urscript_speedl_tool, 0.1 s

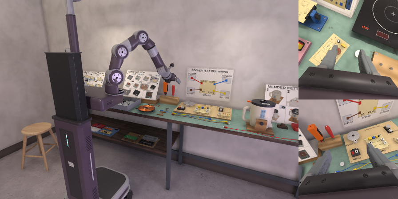R 200 284 1419, 48 53 70, 83 0 -56, 94. L -639 499 1834, 16 74 66, 97 -1 -22, 56. Base. Camera 575, 0 29 96, 100 1 0

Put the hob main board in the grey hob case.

speedl(in_tool([0.001, -0.004, -0.001, 0.00, 0.00, 0.00]), a=5) # right
rq_move(0) # right
speedl(in_tool([0.023, -0.095, 0.051, 0.02, 0.06, -0.02]), a=5) # left
rq_move(103) # left
set_base([0.000, 0.000, 0.00])
